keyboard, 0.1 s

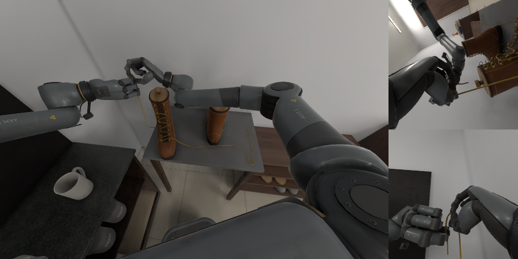R -253 241 475, -94 19 -30, -32 -83 47, 0, tips 18 40 108, 24 50 109, 6 45 65, -13 42 58. L -237 281 460, 38 24 89, -92 14 36, 0, tips 17 -37 108, 25 -56 109, 6 -44 75, -13 -40 67. Base. Camera 630, 0 76 65, 100 0 0

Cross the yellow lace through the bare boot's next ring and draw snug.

L> thumb 0 -1 0 index 0 1 0
